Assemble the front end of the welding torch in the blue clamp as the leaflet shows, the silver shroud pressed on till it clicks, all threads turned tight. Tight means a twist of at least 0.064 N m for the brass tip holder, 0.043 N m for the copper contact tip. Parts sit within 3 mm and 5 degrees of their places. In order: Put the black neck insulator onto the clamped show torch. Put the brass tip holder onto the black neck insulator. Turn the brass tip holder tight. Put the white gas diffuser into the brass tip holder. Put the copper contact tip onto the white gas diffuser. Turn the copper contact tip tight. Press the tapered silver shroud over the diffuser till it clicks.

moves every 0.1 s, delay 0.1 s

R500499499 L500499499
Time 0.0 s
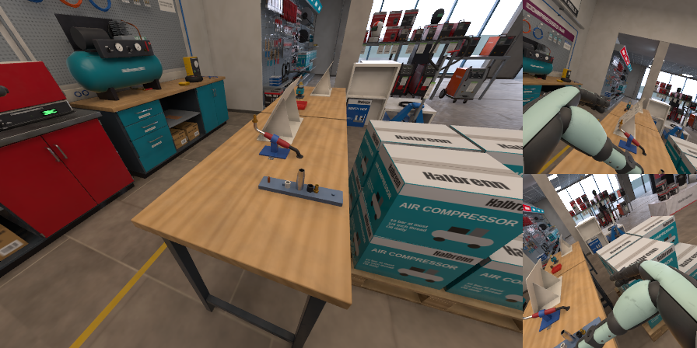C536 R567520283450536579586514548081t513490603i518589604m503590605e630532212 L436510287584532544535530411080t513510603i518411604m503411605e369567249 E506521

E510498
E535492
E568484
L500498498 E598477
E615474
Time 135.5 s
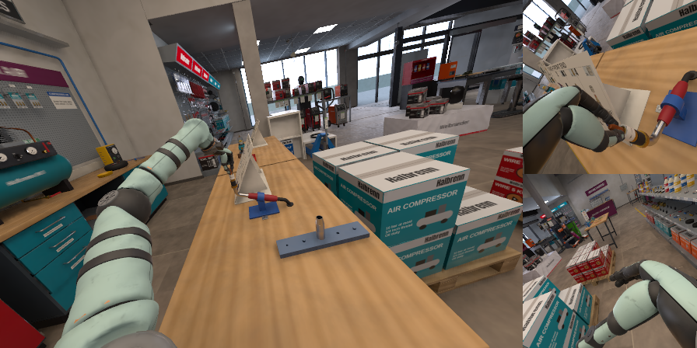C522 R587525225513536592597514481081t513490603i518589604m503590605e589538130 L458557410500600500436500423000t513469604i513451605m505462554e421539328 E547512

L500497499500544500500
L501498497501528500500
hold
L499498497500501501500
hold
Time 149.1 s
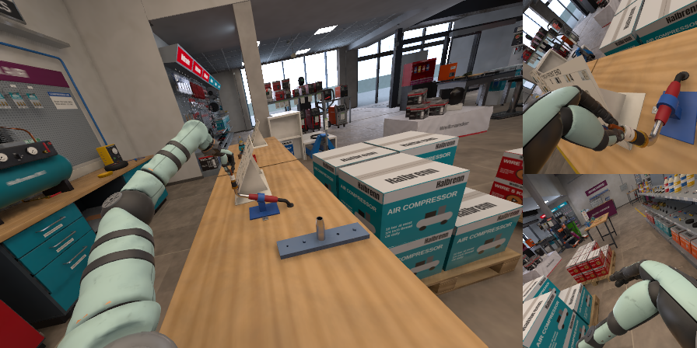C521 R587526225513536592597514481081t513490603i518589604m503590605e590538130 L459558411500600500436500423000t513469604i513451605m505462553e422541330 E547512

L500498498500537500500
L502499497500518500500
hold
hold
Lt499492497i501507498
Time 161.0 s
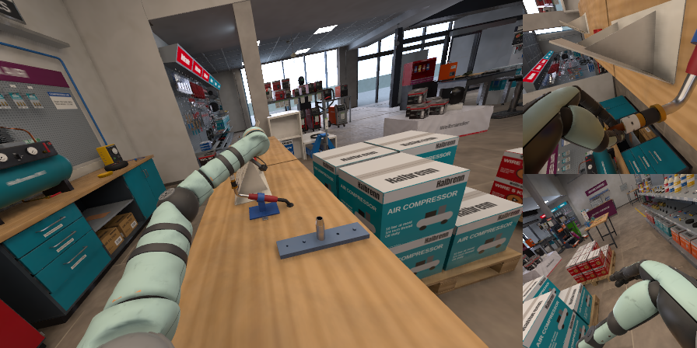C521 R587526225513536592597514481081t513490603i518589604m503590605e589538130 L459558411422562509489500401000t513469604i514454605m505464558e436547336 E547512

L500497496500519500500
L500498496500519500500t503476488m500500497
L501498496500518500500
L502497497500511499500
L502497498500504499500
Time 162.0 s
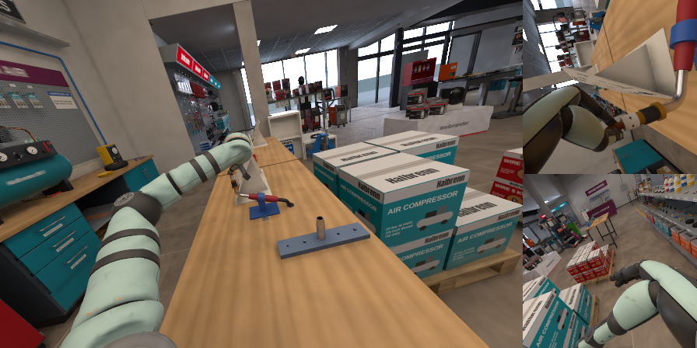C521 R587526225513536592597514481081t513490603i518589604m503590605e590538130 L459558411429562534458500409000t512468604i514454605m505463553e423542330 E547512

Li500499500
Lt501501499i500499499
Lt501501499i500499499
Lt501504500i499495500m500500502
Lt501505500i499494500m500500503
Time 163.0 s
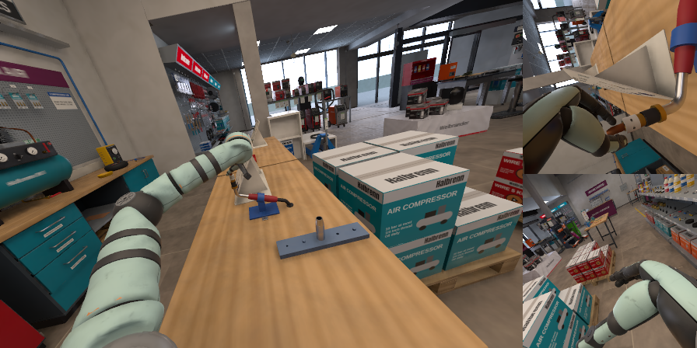C521 R587526225513536592597514481081t513490603i518589604m503590605e589538130 L459558411427562529464500407009t513476605i512445605m505464561e424543332 E547512

L501499500500486500500i500501500m500500502
L501499500500486500500
L500498500500485500500
L500498500500485501500
L500498500500487501500
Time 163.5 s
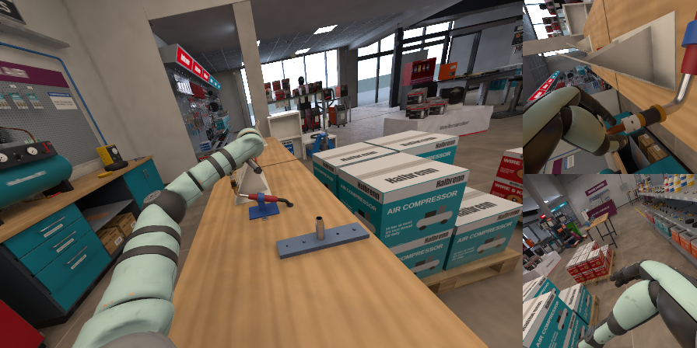C521 R587526225513536592597514481081t513490603i518589604m503590605e589538130 L459558411422562509488500401008t513476605i513445605m505464563e436547336 E547512

L500498500501488500500
L500498500501492500500
L499498499500496500500
hold
hold
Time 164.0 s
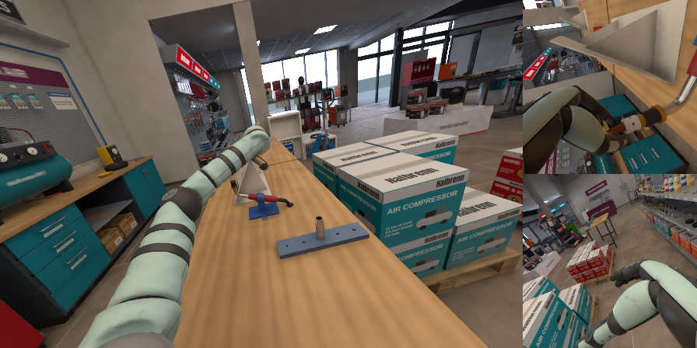C521 R587526225513536592597514481081t513490603i518589604m503590605e589538130 L459558411422563499501500400008t513476605i513445605m505464563e442548338 E547512

hold
L500499499
Lt500496500i500503500
L500499499500501501500t500494500i501505500
Lt500494500
L499498498t500494500i501505500
Lt500500499i500505500
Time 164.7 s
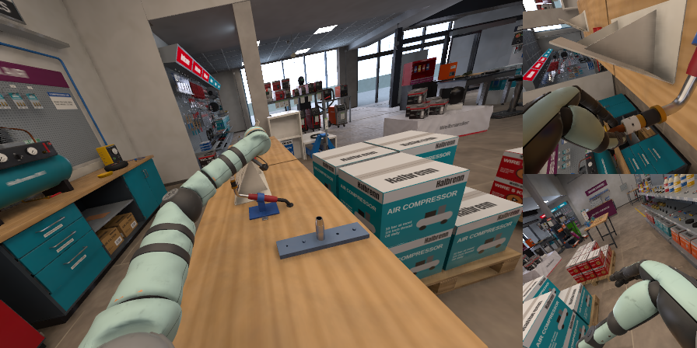C521 R587526225513536592597514481081t513490603i518589604m503590605e589538130 L460558411421562500500500400001t513471605i514450605m505464563e442548338 E547512

Li500505500
L499499499500501500500t501489496i502509496m500500499
L499498497500508500500t502478492i503518491m500500497e486495496
L499498496501516500500t503471487i505524486
L499498496500519500500i502524487m500500497
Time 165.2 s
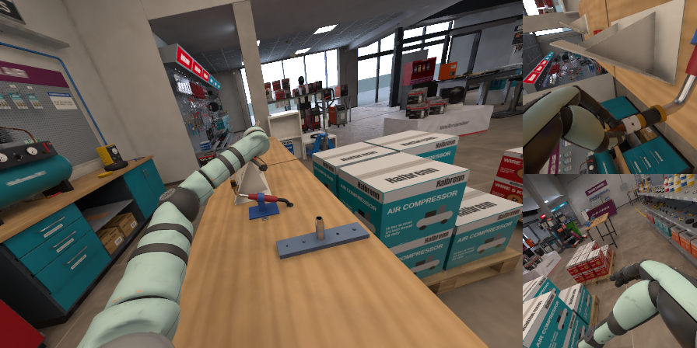C521 R587525225513536592597514481081t513490603i518589604m503590605e589538130 L459557411422561510488501401000t514469604i518452605m505464560e436546336 E547512

L500499497499520499500t502474488m500500497
L500498497500519499500
L499498497500518500500m500500497
L499497498500511500500
hold
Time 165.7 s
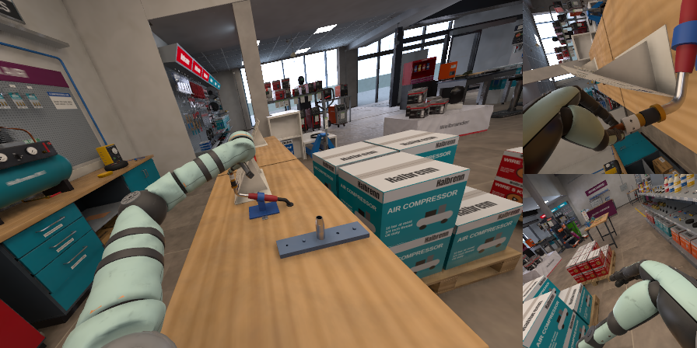C521 R587525225513536592597514481081t513490603i518589604m503590605e589538130 L459558410428561533458500409000t514468604i514452605m505464556e423542330 E547512

L501498499500501499500m500500498
hold
hold
L500498498500508500500t502474487i505526486m500499498
L499498497500516500500t502473487i505527485
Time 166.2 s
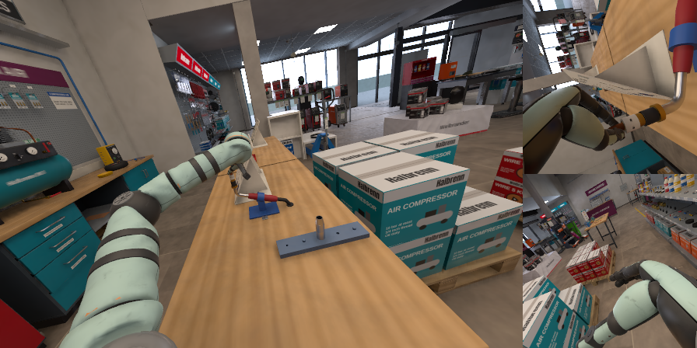C521 R587525225513536592597514481081t513490603i518589604m503590605e589538130 L459558410431562537453500412000t513468604i514452605m506463554e420541329 E547512

L498497497500519500500
L498497497500520500500
L498498497500520500500
L498498497499520500500
L498498498499520500500
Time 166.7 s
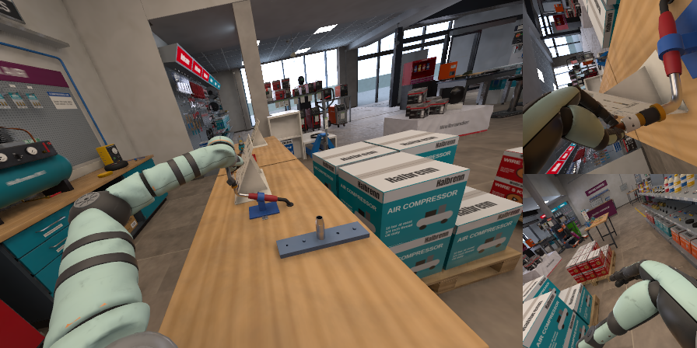C521 R587525225513536592597514481081t513490603i518589604m503590605e589538130 L459558410448562560424499435000t514467604i514451605m506463553e410534319 E547512

L498498498500518499500
L498498499500511499500
Li505528484
hold
L499499500500500500500
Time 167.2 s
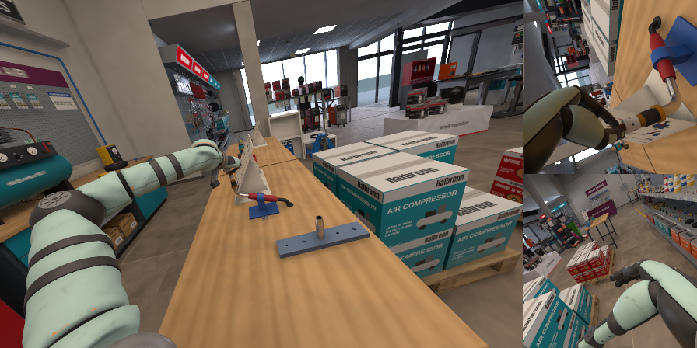C521 R587526225513536592597514481081t513490603i518589604m503590605e589538130 L459557410460562568414500449000t515467604i514452605m506463553e407531315 E547512

hold
Lt500480491i503521489
Lt500493497i501508497
Lt500501500i500499500
Lt500501500i499499500
Lt500502500i500499500
L499498500t500502500i500499500
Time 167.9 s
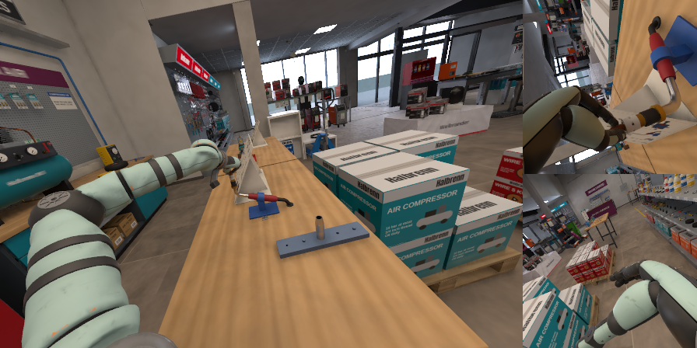C521 R587525225513536592597514481081t513490603i518589604m503590605e589538130 L459557410460562568414500449001t515470604i514450606m506463553e407530315 E547512

Lt500506500i500495500m500500501
Lt499506500i499495500m500502503
Li499497500m500501506
Lt498502500m500499506
L500499499500499500500t499500500m500499505
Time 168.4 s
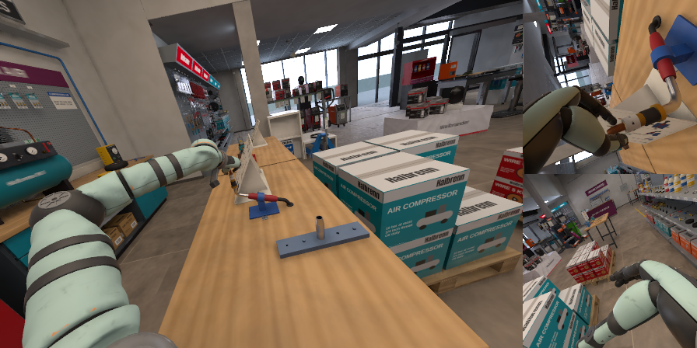C521 R587525225513536592597514481081t513490603i518589604m503590605e589538130 L459557410460562568414500449009t514476604i513445606m506464558e407531315 E547512

L500499499500493500500t499500500m500500504
L501499500500486500500
L502498501500483500500
L501498501500483500500
L501498500501483500500
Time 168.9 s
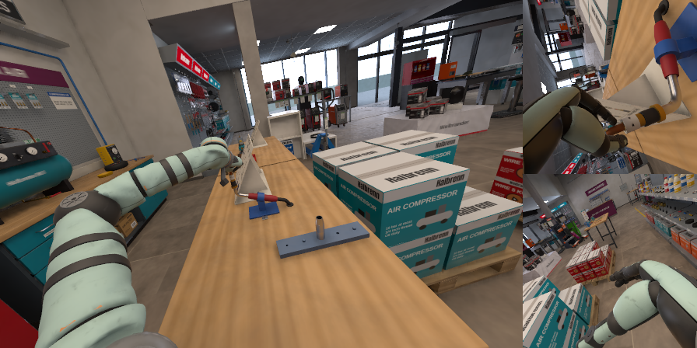C521 R587525225513536592597514481081t513490603i518589604m503590605e589537130 L459558410445562556428499431009t513476604i513445606m506464562e411535321 E547512

L501498500501483500500
L501498500501483500500
L501498500500483500500
L501498500500483501500
L501499501500483501500
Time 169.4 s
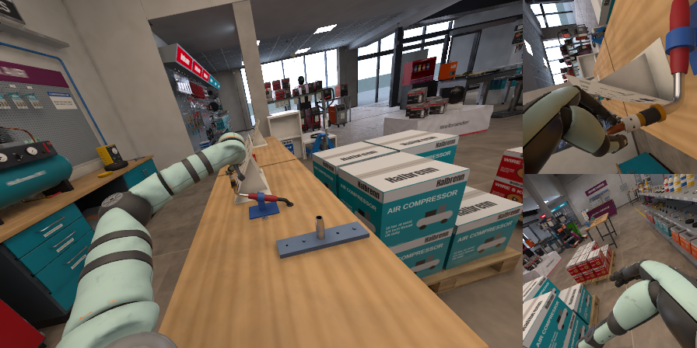C521 R587525225513536592597514481081t513490603i518589604m503590605e589537130 L459557410429562534457500410009t513476604i513445606m506464562e421542330 E547512

L501499501501483500500
L500498500501483500500e525508512
L500498500500483501500
L501498500500483501500
L501499500500484501500
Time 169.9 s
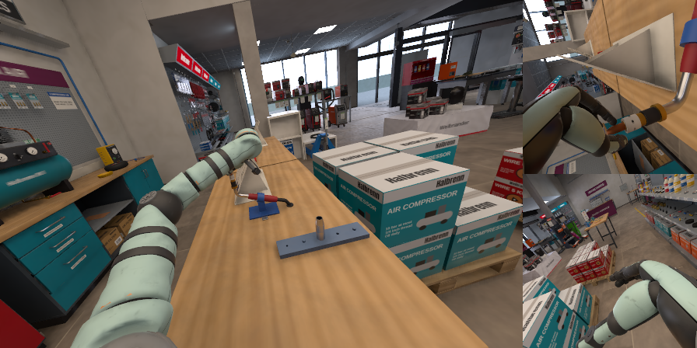C521 R587526225513536592597514481081t513490603i518589604m503590605e589538130 L459558411422562509488500401009t513476604i513445606m506464562e435547336 E547512

L500499500501486500500
L500499500501491500500
L499498499500496501500
hold
L499498499
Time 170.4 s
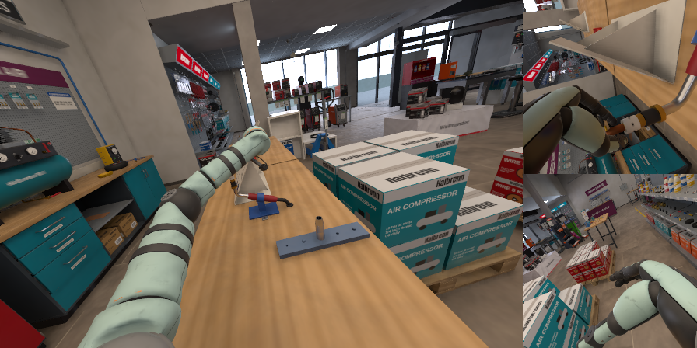C521 R587526225513536592597514481081t513490603i518589604m503590605e589538130 L459558411421562500500500400009t513476604i513445606m506464562e442548338 E547512

hold
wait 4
L499497498
hold
hold
hold
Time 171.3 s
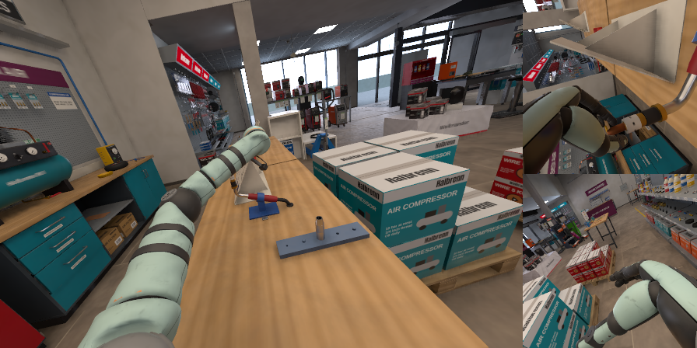C521 R587526225513536592597514481081t513490603i518589604m503590605e589538130 L459557411421561500500500400009t513476604i513445606m506464562e442548338 E547512

L499499499500499499500t500495500i500506500
hold
L499499498501499499500t500495500i501506500
Lt500496500i501507500
Lt500496500i501506500
L500498499500502500500t500499500i500504499
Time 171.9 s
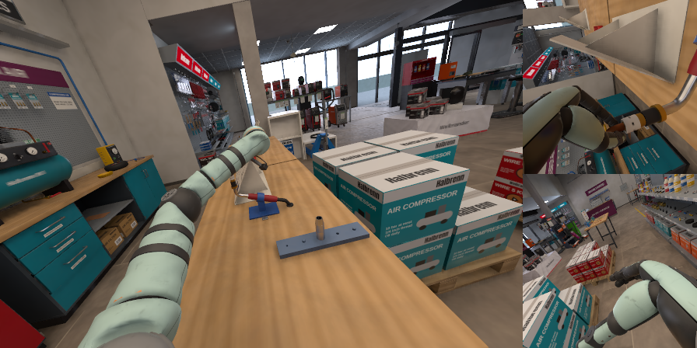C521 R587526225513536592597514481081t513490603i518589604m503590605e589538130 L459558411422563499501501400001t513471605i513451607m506464562e442548338 E547512

L500498498500509500500t501490497i502513495m500500499
L499498496500515500500t502480491i504521489m500500497
L499498495500518500500t503473487i505526485
L499498495500520500500m500500497
L500498495500520500500t503474488i506528485m500500497
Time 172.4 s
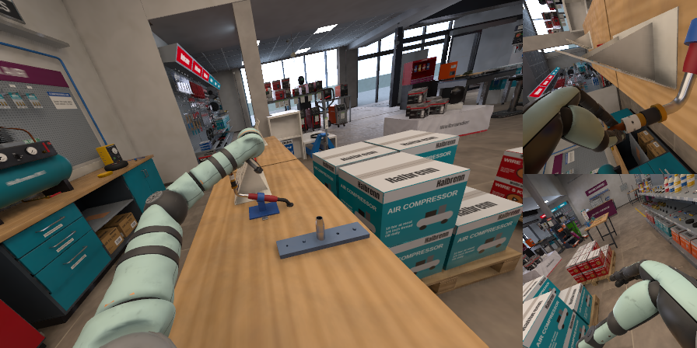C522 R587526225513536592597514481081t513490603i518589604m503590605e590538130 L459558411424562521474501403000t513467603i514455605m506464559e429546334 E547512

L502497495500518500500
L504497495499511499500t504478490m500500497
L504497496499504499500
hold
Lt505478489m500500498
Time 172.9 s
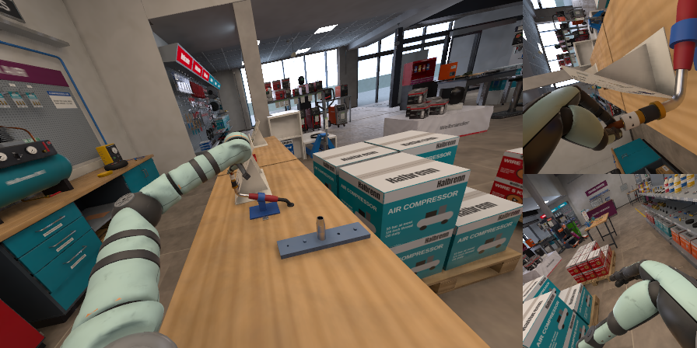C522 R587526225513536592597514481081t513490603i518589604m503590605e590538130 L458558411429562533458500409000t512466603i514455606m506463555e423543330 E547512

Lt503483492i504521490
Lt501494498i501507498m500499500
Lt500501500i500499500m500500501
Lt500501500
Lt500501500i500500499
Lt501501499i500500499
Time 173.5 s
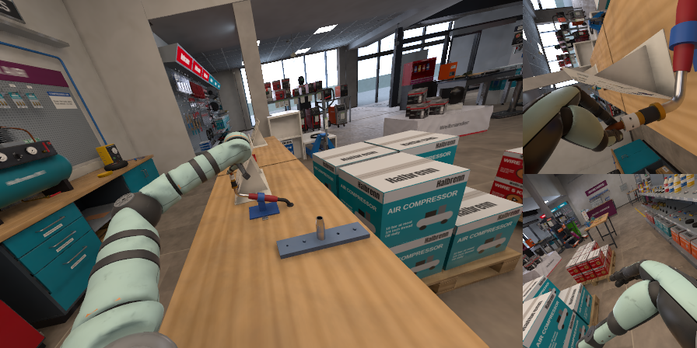C521 R587526225513536592597514481081t513490603i518589604m503590605e589538130 L459558410429563533458500409000t511469604i513451606m506463555e422543330 E547512

Lt501504500i499496499m500500501
Lt502508500i500493499m500500504
Lt502508501
Lt501504501i500497500m500500504
L500498499500499500500t500500501m500500504
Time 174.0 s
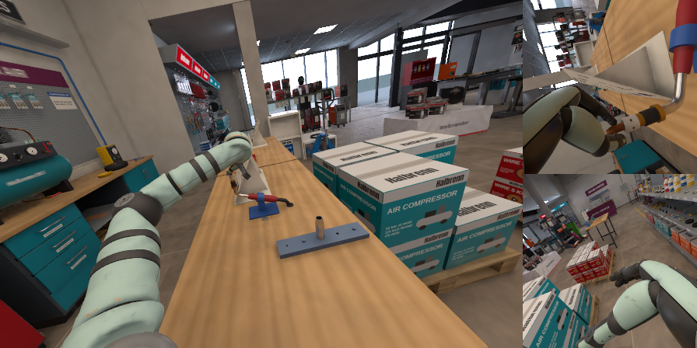C521 R587526225513536592597514481081t513490603i518589604m503590605e589538130 L459558410429563533458500409010t513477604i513445605m506463559e422543331 E547512

L500498500500494500500t500499500i500501500m500500502
L501498500501488500500m499500502
L501498500500486500500e522506510
L501498500500486500500
L500498500500485500500
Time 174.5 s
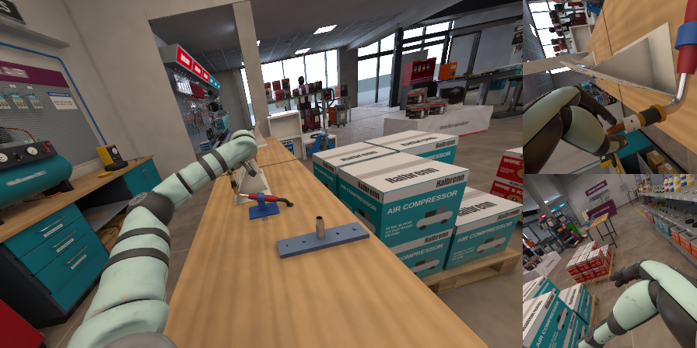C521 R587526225513536592597514481081t513490603i518589604m503590605e589538130 L459557410424563518477500403009t513476605i513445605m505464562e431545334 E547512

L500498500500485501500
L500498500501487501500
L500499500501488500500
L499498500500492500500
L499498499500496500500
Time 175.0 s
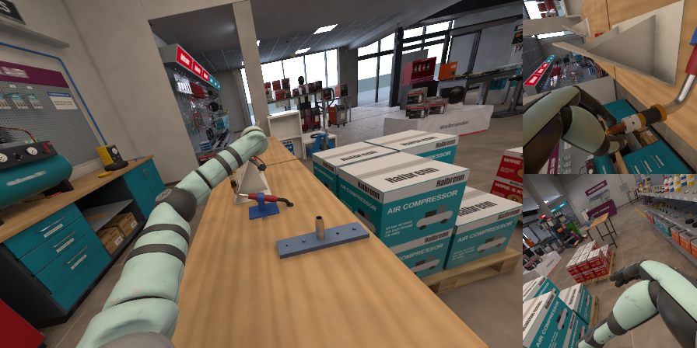C521 R587526225513536592597514481081t513490603i518589604m503590605e589538130 L459558411422563501499500400009t513476604i513445605m505464562e441548338 E547512

hold
hold
hold
L500499499500501501500t500495500i500504500
hold
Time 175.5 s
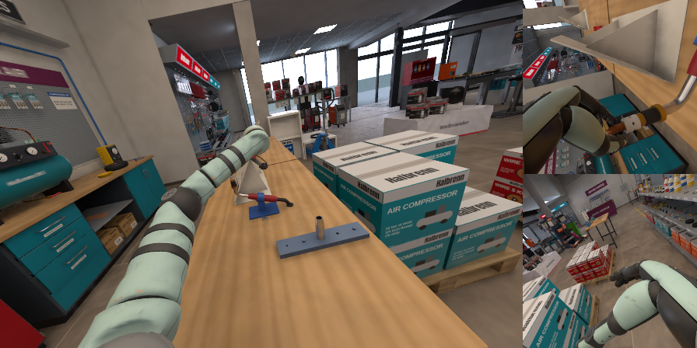C521 R587526225513536592597514481081t513490603i518589604m503590605e589538130 L459558411422562499501500400006t513474605i513447605m505464562e442548338 E547512

L500498499500501501500t500495500i500504500
Lt500495500i500505500
Lt500495500i500505500
L499498498500501500500t500501500i501505500
L499499498500508500500t500495498i501505498
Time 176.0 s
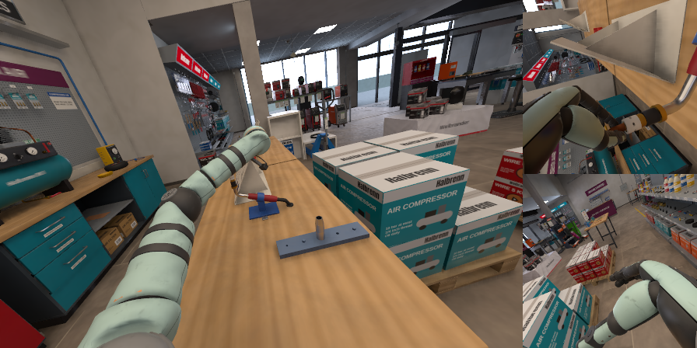C521 R587526225513536592597514481081t513490603i518589604m503590605e589538130 L459557411421562501499500400001t513471605i513451606m505464562e442548338 E547512

L499499497500516500500t501484494i502514494m500500498
L498498496500519500500t503474489i504522489m501500497
L498498496500519499500t503473487i505524487
L499498496500519499500m500500497
L500498497500518500500t502475488i505525487m500500497
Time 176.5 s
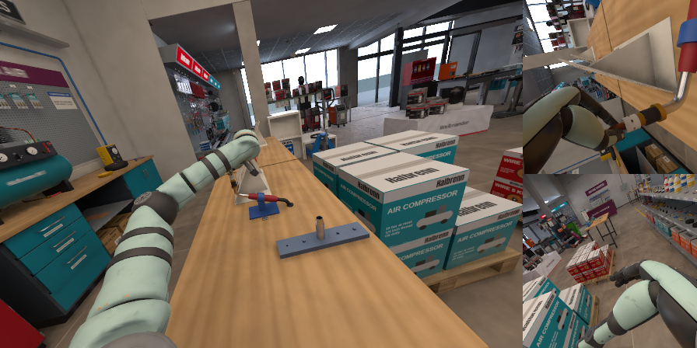C521 R587526225513536592597514481081t513490603i518589604m503590605e589538130 L459558410426562527466500406000t514468604i513452605m506463559e426544333 E547512

L500498498500511500500i505525487
Lm500500497
Lt501479490i505524488
Lt501476489i505526487m500500498
L501498498500502500500t502475488i506526486m500500498
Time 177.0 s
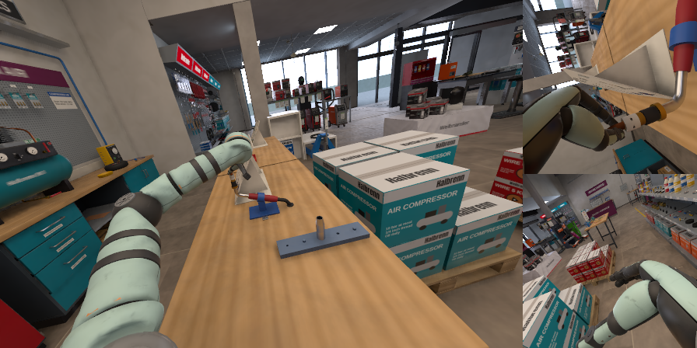C521 R587526225513536592597514481081t513490603i518589604m503590605e589538130 L459558410429561534457500410000t514468604i513452605m505463555e423543331 E547512

L500498498500508500500t502474487i506527485
L500498497500514499500m500499498
L500498497499516499500
L500498497499517500500t501477489i505525486
L501497496500518500500t503475487i506527484
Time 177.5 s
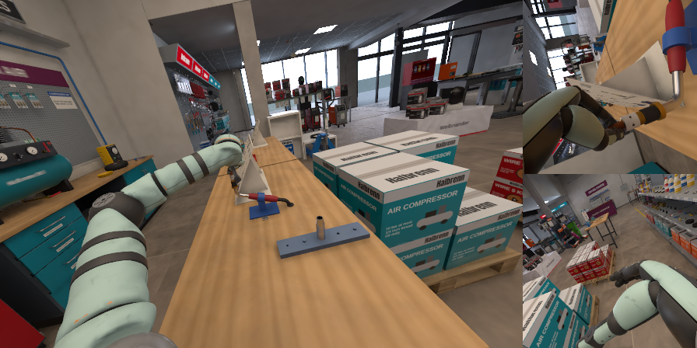C522 R587525225513536592597514481081t513490603i518589604m503590605e590538130 L459558411440562552434500425000t512466603i514454605m505462553e415538324 E547512

L502497495500517500500
L502497494500510500500i505525486
hold
hold
Lt503482492i504520490
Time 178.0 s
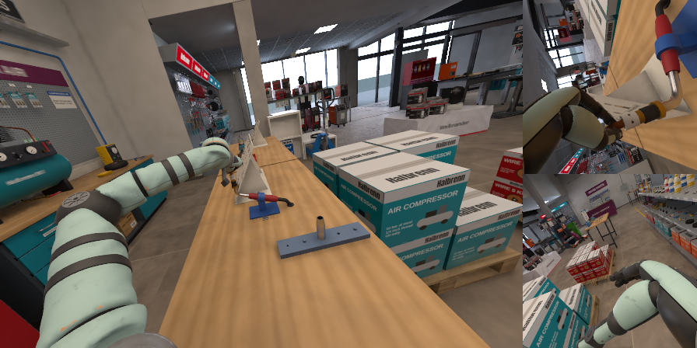C522 R587526225513536592597514481081t513490603i518589604m503590605e590538130 L458558410447561559426500433000t512466603i514454605m505462553e411534319 E547512

Lt501494498i501507498
Lt500501500i500499500
hold
Lt500501499i500499499
Lt501500499i500500499
Lt501504499i500497499m500500501
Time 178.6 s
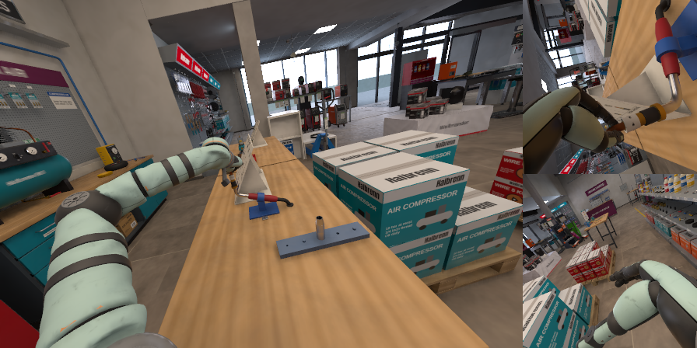C521 R587526225513536592597514481081t513490603i518589604m503590605e589538130 L459558410447561559425500433001t511470604i513450605m505462553e410534320 E547512

Lt501505500i499495500m500500503
Lt501506501m500502506
Lt501503501i500498501
L500498499500499500500m500500505
L500498500500493500500m500499504
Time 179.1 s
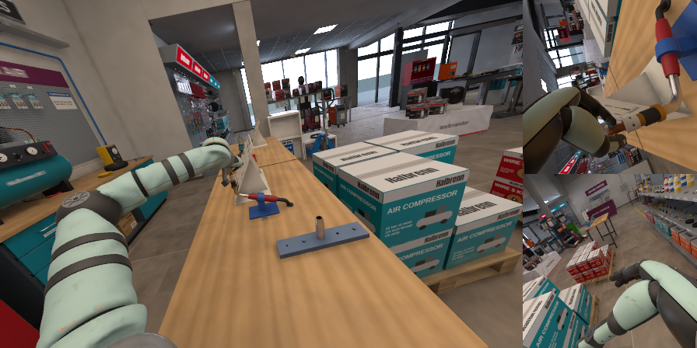C521 R587526225513536592597514481081t513490603i518589604m503590605e589538130 L459558410447562558426500433008t513476604i513445605m506464558e410534320 E547512

L501498500500485500500
L502498501500482500500
L502498501501481500500
L501498501501481500500
L500498500500482500500e524512516
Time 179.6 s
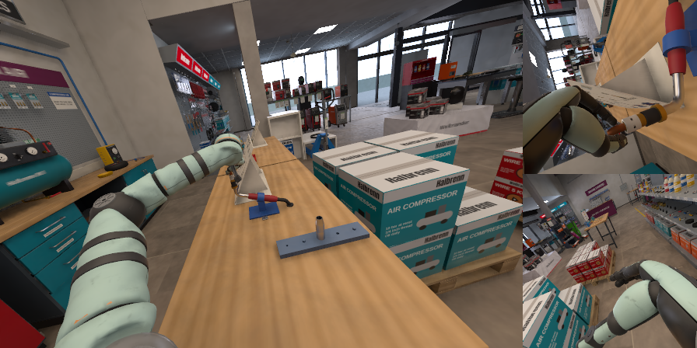C521 R587526225513536592597514481081t513490603i518589604m503590605e589538130 L459557410432562539451500413008t513476604i513445606m506463562e420542329 E547512

L500498500500482500500
L501498501501481500500
L501499501501481501500
L501499501500482501500
L500498501500483500500
